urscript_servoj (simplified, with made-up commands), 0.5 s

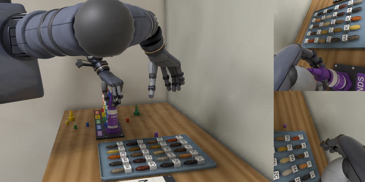R joints 90 94 -86 136 -104 60 -150, 406 -315 237, 0 0 -100, 95 30 0, 96, tips 15 -12 123, 21 106 124, 4 106 125, -13 107 122, -28 104 102. L joints 109 34 -129 112 108 -22 -19, 451 46 136, 0 0 -100, -19 98 0, 23, tips 15 -28 124, 24 -65 125, 7 -67 125, -10 -42 56, -22 -41 52. Torso joints 763. Base. Camera -173 -949 395, 60 78 -18, 79 -61 -5
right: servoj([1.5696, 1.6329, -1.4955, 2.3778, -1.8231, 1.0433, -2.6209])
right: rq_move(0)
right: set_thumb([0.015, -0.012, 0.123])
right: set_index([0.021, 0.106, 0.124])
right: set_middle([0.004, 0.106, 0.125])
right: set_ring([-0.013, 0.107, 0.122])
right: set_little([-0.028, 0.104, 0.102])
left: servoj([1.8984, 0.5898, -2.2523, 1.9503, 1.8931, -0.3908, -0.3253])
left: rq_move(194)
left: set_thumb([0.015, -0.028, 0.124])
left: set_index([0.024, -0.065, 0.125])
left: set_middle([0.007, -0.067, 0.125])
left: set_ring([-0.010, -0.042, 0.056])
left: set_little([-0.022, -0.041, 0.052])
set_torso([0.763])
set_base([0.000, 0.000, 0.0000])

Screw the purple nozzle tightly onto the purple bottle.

right: servoj([1.5684, 1.6312, -1.4969, 2.3767, -1.8258, 1.0424, -2.6198])
left: servoj([1.5848, 0.5400, -1.8467, 1.6114, 2.2271, -1.0823, -1.3539])
left: rq_move(232)
left: set_thumb([0.017, -0.047, 0.118])
left: set_index([0.022, -0.055, 0.122])
left: set_middle([0.006, -0.057, 0.121])
left: set_ring([-0.011, -0.042, 0.056])
left: set_little([-0.021, -0.040, 0.052])
set_base([0.000, 0.000, -0.0001])
